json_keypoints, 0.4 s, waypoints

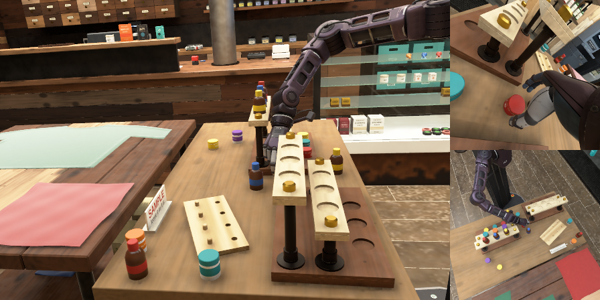R 492 -294 55, 0 0 -100, 74 67 0, 62, tips 13 2 104, 20 76 105, 6 77 106, -8 34 55, -18 33 50. Base. Camera 987 562 477, -33 -88 -34, -92 38 -7
{"arm": {"points": [492.4, -294.7, 175.3, 461.6, -321.8, 55.3, 522.4, -266.7, 55.3], "thumb": [12.6, 1.9, 104.4], "index": [19.8, 76.4, 105.2], "middle": [5.6, 76.8, 105.7], "ring": [-8.2, 33.6, 55.3], "little": [-18.0, 33.1, 49.9]}, "base": [0.0, 0.0, 0.000]}

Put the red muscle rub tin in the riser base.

{"arm": {"points": [493.0, -293.6, 157.2, 466.1, -317.0, 37.2, 519.0, -269.1, 37.2], "thumb": [12.6, 6.9, 104.4], "index": [19.8, 71.5, 105.2], "middle": [5.6, 71.8, 104.7], "ring": [-8.7, 33.4, 54.8], "little": [-17.9, 33.0, 49.8]}, "base": [0.2, 0.0, 0.000]}
